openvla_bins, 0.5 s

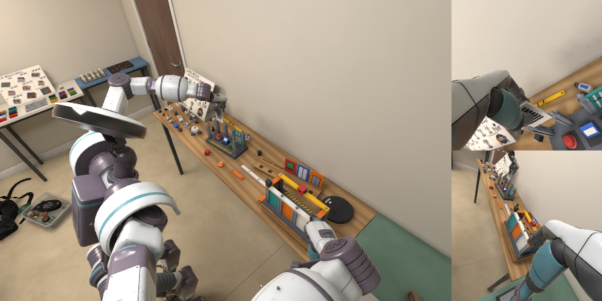R 259 304 694, 11 72 68, 13 -69 71, 119, tips 21 -14 152, 30 130 154, 6 130 154. L -39 -248 1507, -3 59 81, -64 61 -47, 2, tips 21 -46 154, 30 -67 155, 6 -70 154. Camera 1065, -11 -72 -68

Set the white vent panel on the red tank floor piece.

128 128 128 128 128 128 255 128 128 128 128 128 128 128 128 128 129 135 134 126 127 127 0 128 128 128 128 128 128 128 128 128
